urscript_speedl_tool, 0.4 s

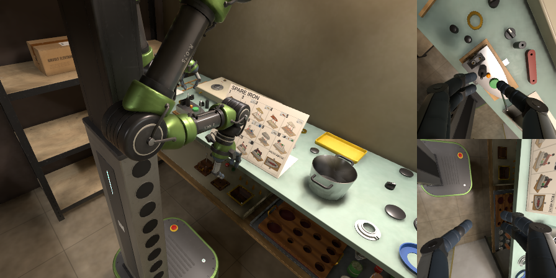R 96 611 668, 22 95 22, 67 -31 67, 49, tips 0 -34 146, 12 32 147, -12 32 147. L -79 598 1327, 0 100 0, 100 0 3, 34, tips 0 26 145, 12 -25 147, -12 -25 146. Base. Camera 775, 3 59 81, 100 -4 0

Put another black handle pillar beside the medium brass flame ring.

speedl(in_tool([0.000, 0.000, 0.000, 0.00, 0.00, 0.00]), a=5) # right
rq_move(155) # right
set_thumb([0.000, 0.000, 0.000]) # right
set_index([0.000, 0.000, 0.000]) # right
set_middle([0.000, 0.000, 0.000]) # right
speedl(in_tool([-0.006, -0.007, 0.014, 0.00, 0.00, 0.03]), a=5) # left
rq_move(186) # left
set_thumb([0.000, 0.000, 0.000]) # left
set_index([0.000, 0.000, 0.000]) # left
set_middle([0.000, 0.000, 0.000]) # left
set_base([0.000, 0.000, 0.000])
